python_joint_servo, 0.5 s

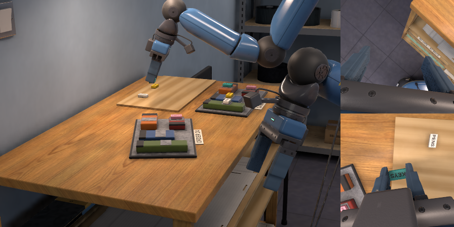R joints 24 20 100 -1 -100 3, 560 -433 104, 30 -15 -94, -46 -89 0, 31. L joints 10 10 108 4 -96 160, 558 287 78, 39 1 -92, -17 -98 -8, 94. Torso joints 711. Base. Camera 1029 1104 512, -31 -90 -31, -94 33 -2
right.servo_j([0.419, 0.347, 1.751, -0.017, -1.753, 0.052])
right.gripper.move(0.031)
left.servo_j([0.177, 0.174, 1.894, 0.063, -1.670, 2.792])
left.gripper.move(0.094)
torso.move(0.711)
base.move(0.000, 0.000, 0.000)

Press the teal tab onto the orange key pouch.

right.servo_j([0.360, 0.351, 1.747, 0.063, -1.759, -0.254])
right.gripper.move(0.019)
